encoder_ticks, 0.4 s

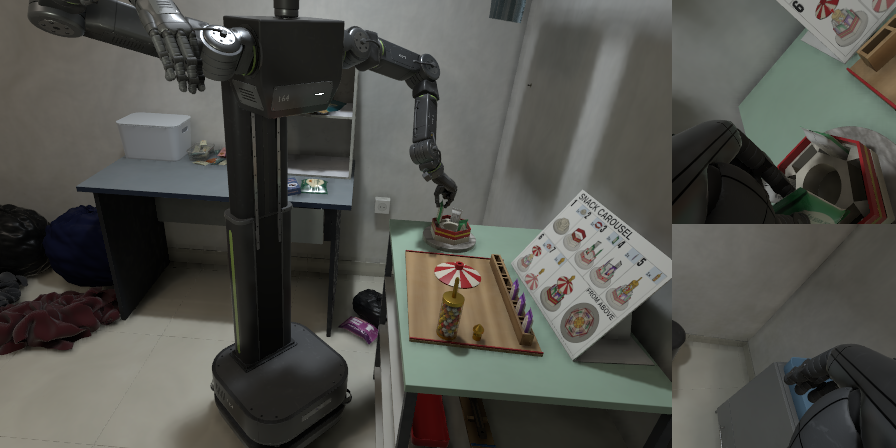R joints 52 114 -28 119 -74 70 -163, 370 -431 601, 0 0 -100, 100 0 0, 81, tips 13 -10 103, 18 89 104, 3 90 105, -11 90 102, -24 88 86. L joints 24 78 -78 113 12 -65 115, 321 436 134, -12 5 -99, -68 -73 4, 4, tips 13 -26 104, 13 -48 106, 6 -37 60, -8 -34 53, -18 -33 49. Torso joints 940. Base. Camera 1046 -730 720, -65 61 -45, 67 74 5
2644,3341,1728,3397,1202,2842,191,81,13,-10,103,18,89,104,3,90,105,-11,90,102,-24,88,86,2319,2940,1159,3334,2189,1309,3355,4,13,-26,104,13,-48,106,6,-37,60,-8,-34,53,-18,-33,49,940,0,0,2048

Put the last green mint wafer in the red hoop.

2643,3341,1728,3397,1202,2842,191,81,13,-10,103,18,89,104,3,90,105,-11,90,102,-24,88,86,2313,2918,1157,3314,2167,1296,3369,1,13,-28,104,14,-45,106,6,-37,60,-8,-34,53,-18,-33,49,940,0,0,2048
